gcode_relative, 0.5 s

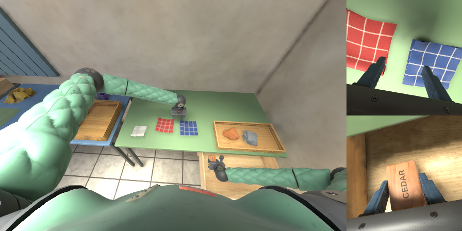R 426 -329 677, 64 -4 -77, -6 -100 0, 55. L 693 -45 897, 0 0 -100, -3 -100 0, 69. Base. Head 0 52. Camera 138 -5 1665, 61 0 -79, 0 -100 0

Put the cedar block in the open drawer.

T1 G91 G1 X-0.3 Y0.8 Z-4.3 A0.0 B0.0 C0.0 S39.7
